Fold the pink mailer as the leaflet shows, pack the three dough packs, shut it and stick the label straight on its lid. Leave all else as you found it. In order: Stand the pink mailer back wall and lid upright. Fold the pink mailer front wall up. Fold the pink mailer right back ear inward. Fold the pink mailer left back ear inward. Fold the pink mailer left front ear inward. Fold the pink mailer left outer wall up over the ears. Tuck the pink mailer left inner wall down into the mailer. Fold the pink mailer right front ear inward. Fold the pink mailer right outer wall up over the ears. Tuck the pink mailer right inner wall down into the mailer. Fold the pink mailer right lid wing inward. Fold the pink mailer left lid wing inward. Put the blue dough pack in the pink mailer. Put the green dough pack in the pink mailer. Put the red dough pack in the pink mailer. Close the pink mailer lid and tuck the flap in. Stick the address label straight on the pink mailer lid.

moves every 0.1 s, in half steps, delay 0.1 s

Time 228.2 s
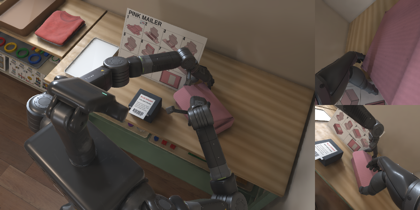C558 R536747393496600509520492598067t515506624i521588625m504588625r488589622l473590609e559739302 L550779452488599512401488501096t515513623i521394624m504394626r487393622l472396602e461714420

L462498471
L464498469
L464500467
L466498469
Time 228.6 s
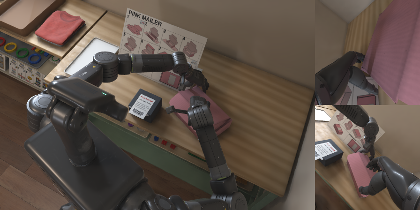C558 R536746394496600509520492598067t515506624i521588625m504588625r488589622l473590609e559739302 L543779446488599512401488500096t515513623i521393624m504394626r487393622l472396602e450714427

L466498469
L466498471i500502500
L466498469
L468498472
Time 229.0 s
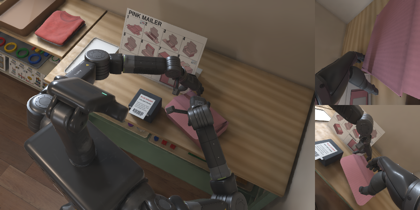C558 R536747394496600509520492598067t515506624i521588625m504588625r488589622l473590609e559739302 L537779440488599512401488500096t515513623i521394624m504394626r487393622l472396602e442715430

L470498474i501503501e473496510
L479498482
Li501505502
L496498496i500505502
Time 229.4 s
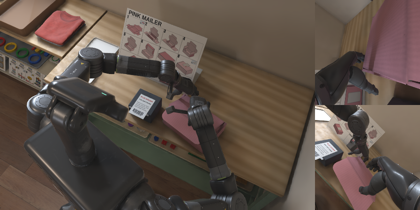C558 R536747394496600509520492598067t515506624i521588625m504588625r488589622l473590609e559739302 L531779435488599512401488501096t515513623i521397624m504394626r487393622l472396602e436715432

Li500505502
Li500501500
Li500497499
Li500495498
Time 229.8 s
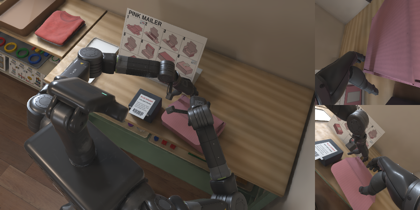C558 R536747394496600509520492598067t515506624i521588625m504588625r488589622l473590609e559739302 L531779435488599512401488501096t515513623i521401626m504394626r487393622l472396602e436715432

Li500495499
Li500496499
hold
hold
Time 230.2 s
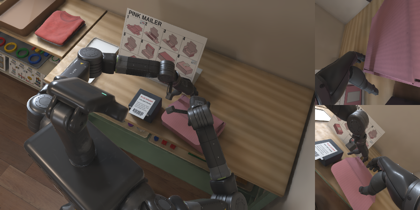C558 R536747394496600509520492598067t515506624i521588625m504588625r488589622l473590609e559739302 L530780435488599512401488501096t515513623i521394624m504394626r487393622l472396602e436715432

hold
hold
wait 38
L504502500490506493500t500493502i500502501m500502500r500502500l500502501
L510508503481512487500t500490502i500507501m500507500r500508500l500506503
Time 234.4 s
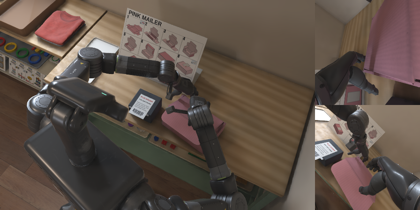C558 R536747394496600509520492598067t515506624i521588625m504588625r488589622l473590609e559739302 L531779435488599511401488501096t515513623i521396625m504394626r487393622l472396602e436715432

L512512507475514484500t500491501i500510500m500511500r500512500l500508504
R494500500 L512512505473514484500t500495500i500504500m500510500r500510500
R477508506508504499500 L512514503473514482500t500497500i500502500m500505500r500504500l501504502
R457516513516508497500 L508520499475514482500t500497500i500501500m500500499r500502500
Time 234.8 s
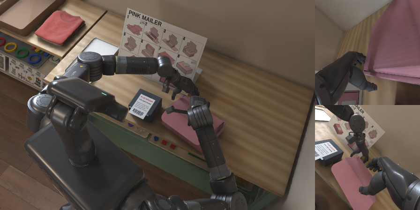C558 R535747394497600509520492598067t515506624i521588625m504588625r488589622l473590609e559739302 L534782435500600494401500512082t515502624i521405626m504405625r488405622l472404606e435719430

R447522516522508496500 L504522496475514484500t500488501i500507500m500501500
R445522518523508494500 L504520496477512484500t499500500i500499500m500501500
R445524518522510496500 L500512494485508489500t500493500i500502500m500504500
R451524516522510496500 L495504492t500505499i500498499m500501500
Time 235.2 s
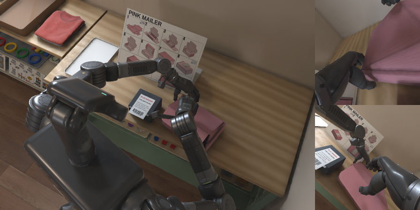C558 R525751398501597524525477594067t515506624i521588625m504588625r488589622l473590609e552747302 L535787434510597477403515520075t515496625i521407626m504407625r488406622l473405607e438726426

R467524508520504496500 L494498494m500499500
R488522501521498494500 Li500499500
R500522496523496494500 Lt500502500m500499500
R504520496525496494500
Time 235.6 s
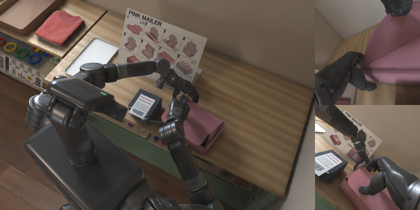C558 R519756401505592538526462589067t515505624i521588625m504588625r488589622l473590609e545753298 L535787434511596476403516520078t515500624i520406625m504407625r488406622l473405607e437728425

R506518500523496494500 Li501500500
R510514507518496495500
R511508511510496497500
R513502513504498498500e510492503
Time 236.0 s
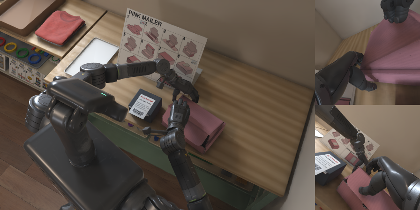C558 R521760402506586551522449583069t516504624i521588625m504588625r488589622l473590609e544756289 L535787434511596476403516520078t515500624i521406625m504407625r488406622l473405607e437728425

R509498511t498503500
hold
Rt498504501
Li501501500
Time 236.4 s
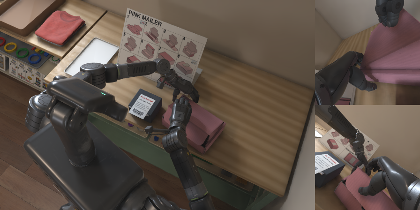C558 R522760404506586551521449583070t516503624i521588625m504588625r488589622l473590609e545755289 L535787434511596476403516520079t515500624i521406625m504407625r488406622l473405607e437728425

Rt498505501
R504502502504500498500
R510506507506498498500t497505500
R511508509506498498500t497506500
R511506511
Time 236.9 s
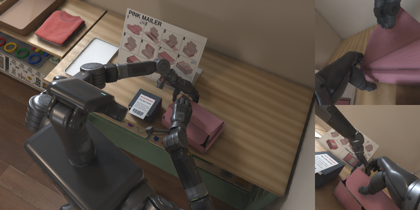C558 R523761405506584553521447582069t516504625i521588625m504588625r488589622l473590609e545755289 L535787434511596476403516520079t515500624i521406625m504407625r488406622l473405607e437728425

R511506513500502500500
R511506513498502500500t497506499
R509504509 Li502502501
hold
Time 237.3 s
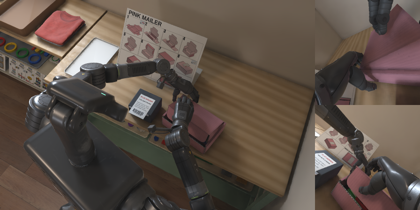C558 R525762407507585553521447582068t515505624i521588625m504588625r488589622l473590609e545755290 L535787434511597476403516520079t515500624i520405625m504407625r488406622l473405607e437728425

R502498500 Li502503501
hold
R502498500498500500500 Li502504500
R504502504488502503500
R506506506477504506500
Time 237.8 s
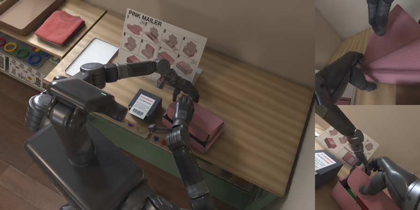C558 R525762407506585552522448583067t516506624i521588625m504588625r488589622l473590609e545754291 L535787434511596476403516520079t515500624i521406625m504407625r488406622l473405607e437728425

R505510508471506508500 Li502504501
R505512508467506508500t496505501
R505512508467506508500t496504501
R506512506471506508500
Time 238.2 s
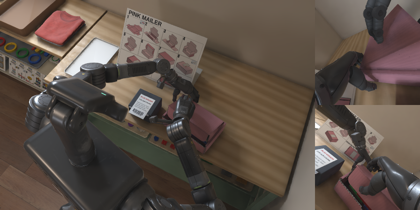C558 R526765408503594535527466590067t515506624i521588625m504588625r488589622l473590609e547751299 L535787434511597476403516520079t515500624i521406625m504407625r488406622l473405607e437728425

R504514500488502503500
R501514492506500496500e501504482
R497518486515498493500
R495518484514496495500 Li502505500
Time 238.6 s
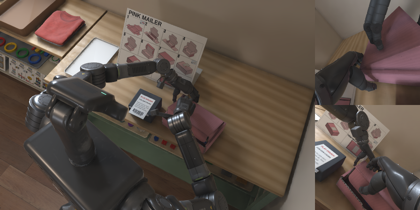C558 R526768408502597525530475592068t515505625i521588625m504588625r488589622l473590609e547750303 L535787434511596476403516520079t515500624i521406626m504407625r488406622l473405607e437728425

R491514481510496497500
R486506479504498498500
R482502477
R482506479496500500500t498504499 Li501502501
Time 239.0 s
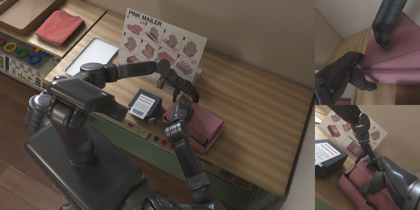C558 R525770405503595532528468591068t514506625i520589625m504589625r488589622l473590609e546753297 L535787434511597476403516520077t515500624i522409625m504407625r488406622l473405607e437728425

R489522485490502503500t502502500i501496501r500496500l500497500 Li500501501
R494536494486504505500t504504500i500493501m500496500r500494500l500495500 Li499497500
R500538500483504507500t503503500i500494500m500497500l500497500 Li498497499
R504544502486502505500i500497500m500497500r500504500l499504499
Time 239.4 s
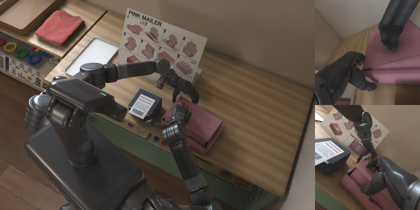C558 R522772403503596528530472591064t512510624i521588626m504590625r488585622l473584610e545753297 L535787433510597476403516520077t515500624i522410626m504407625r488406622l473405607e437728425

R504544502t503499501i500499500l499508498
Rt503498501i500501500 Li500499500
R504540500498502500500m500499500
Rt503497501
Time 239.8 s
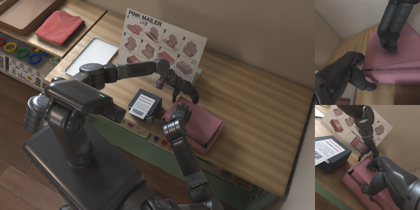C558 R522772403501598522530479593061t512511623i521586625m504588625r488589622l473589609e545752300 L534787433511597476403516520078t515500624i521407625m504407625r488406622l473405607e437728425

Ri500501500
R502538498500500502500t503497501 L502500502
R502528498494500506500 L498500500500498500500
R502516500487502511500 L492500497500494500500
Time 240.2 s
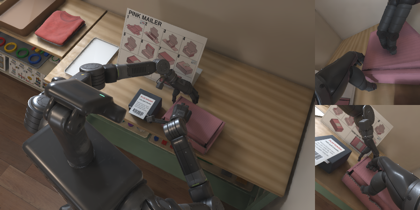C558 R523772403500598521531480593062t512510623i521587625m504588624r488589622l473590609e545752301 L534787433511597476403516520078t515500624i521407625m504407625r488406622l473405607e437728425

R502504502485502513500t503496501 L488500495500492500500
R500494500487500511500t503498501i500496500m499497501r500490500l500496501 L488498493500492500500
R498492496t501498500i500501500m499501501r500500499l500501500 L490498493
Rt500498500r500502500
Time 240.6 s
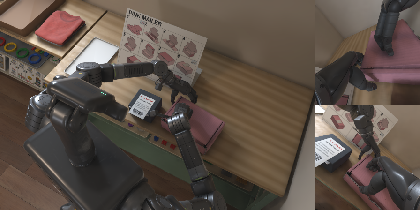C558 R523773403493599510532492594064t515507624i521586625m504587625r488587622l473589609e546750305 L533787432512597477402516516078t515500624i521407625m504407625r488406622l473405607e432728426

Rm500502500r500505500
hold
Li500501500
R496498494t500494500i500506500m500505500r500506500l500504498
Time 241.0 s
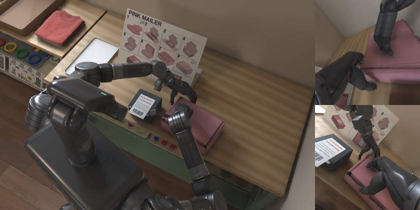C558 R523772403492599510532493595067t515506624i521588625m504588625r488588622l473591609e546750305 L532787432512597477402516515079t515500624i521406625m504407625r488406622l473405607e432728426

R493498483t500491500i500509500m500509500r500509500l500507497
R492500479i500508500
R495506486504500496500l500503499
R496512494509500493500l500501500
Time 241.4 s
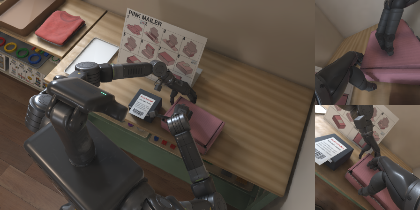C558 R522772401492599510532493595083t515498625i521596626m504596625r488596622l473597606e546751303 L532787432512597477402516515078t515500624i521407625m504407625r488406622l473405607e432728426

R498518496511500493500 L500498498i501501501
R498522496508500495500e497508480
R498526496506500496500e497506484
R500524500502500496500 Li501501500
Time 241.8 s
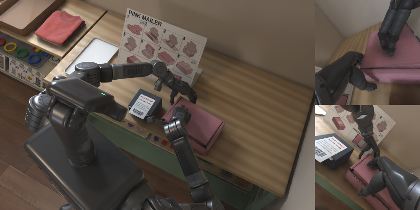C558 R521774400497598518531484594085t515497624i521597625m504597624r488597622l473597606e545753299 L532787432512597477402516515078t515500624i521407626m504407625r488406622l473405607e432728426

R506520504m500500502
R511506515500500500500
R515504517500500500500
R517504519500502500500m500503502
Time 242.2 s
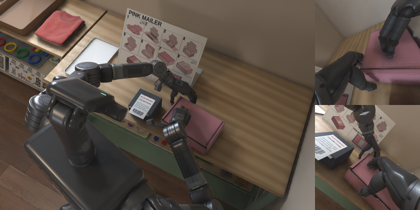C558 R522776402500598520531481593084t515497624i521597625m504595625r488597622l473597606e545753298 L532787432512597477402516515078t515500624i521407626m504407625r488406622l473405607e432728426

R517504519m500504501
R515504515m500504501
R513504513 Li501501499
R511504511t499505501m499503501
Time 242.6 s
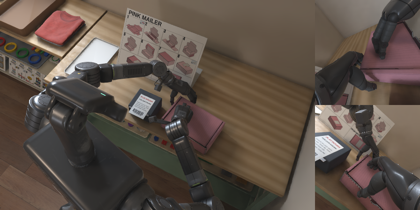C558 R525776405500598521531480593089t516492624i521597625m505596626r488597622l473597606e545752300 L532787432512597477402516515078t515500624i521406626m504407625r488406622l473405607e432728426

Rt499506501m499503500
Rt498508501
R506504502t498509501 Li502503501
Rt497510502
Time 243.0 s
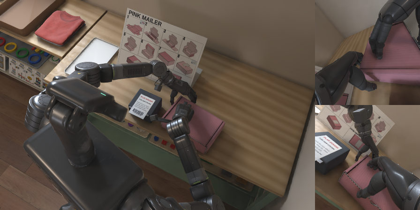C558 R526776406500598521531480593091t516492623i521597625m504598626r488597622l473597606e545752301 L532787432512597477402515515079t515500624i520405624m504407625r488406622l473405607e432728426

Rt497510502
Rt497511502m499500501 Li502504501
R500500494t497512502 L500492504t500495500i501509501m500506500r500505500l500504501
R493492485t498510502i500498500m500499500r500496500l500498501 L499480518t500489500i501514500m500511500r500511500l500509502
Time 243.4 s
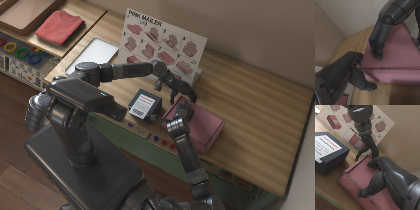C558 R526777406500598521531480593091t516492624i521597625m504599625r488597622l473597606e545752301 L532787432512597477402515514079t515500624i520405625m504407625r488407622l473405607e432728426

R490476479t499511502i500496501m500497500 L498454524502494496500t500488500m500512500r500511500l500509502e485474517
R491452483t500513501i500494501m500495500 L495420516509482491500t500496500i500501500m500501500r500505500
R495436486t500496499i500502500m500499500r500504500l499503499 L486406501513472485500t501484499i500506500m500504500r500503500l500504500
R497432488r500504500 L471420492513468483500t502473496i499513499m500508499
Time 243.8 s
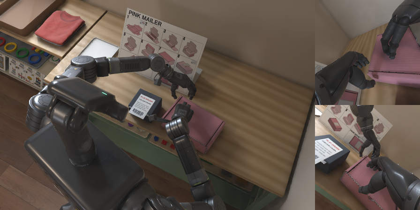C558 R524770403500598520532481593074t515506626i521593626m504596626r488594622l473595607e546752300 L532776436517597482402519507058t515489625i521416625m504416625r488417622l473415609e428723430

R497448490i500504499 L457450485513468483500t500499500i500503500m500503500
R498474494 L447470478513470483500t499510501
L442480474511470483500
L440482473511468483500m500499500
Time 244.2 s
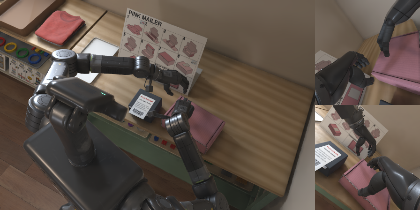C558 R524762402500598520531481593085t515497624i521597625m504597626r488597622l472597606e548750303 L523766434531595497406531488048t515483624i521421625m504420625r488419622l473417609e410718433

L440484475513468483500
L440484477515468483500
L442484478515468483500
L442484478513468483500
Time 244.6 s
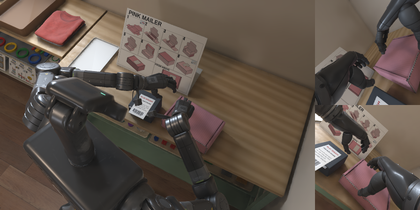C558 R524762402500598520531481593086t515497624i521597625m504597626r488597622l472597606e548750303 L511762430542590514415544472051t515486625i521420625m504420625r488419622l473417609e393727425

L442486478513466483500
L442488478515466485500
L442494468515466485500
L441502454515466485500e462552419
